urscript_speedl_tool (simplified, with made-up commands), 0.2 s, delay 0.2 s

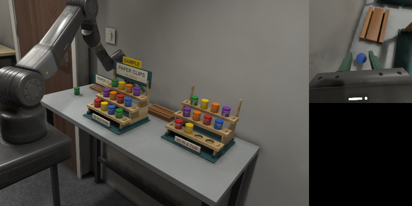R -31 461 1259, 62 75 -22, -33 -1 -94, 44. Base. Camera 1358, 3 38 92, 100 -9 0

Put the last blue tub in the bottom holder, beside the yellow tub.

speedl(in_tool([0.000, 0.001, 0.003, 0.00, 0.00, 0.00]), a=5)
rq_move(153)
set_base([0.000, 0.000, 0.00])
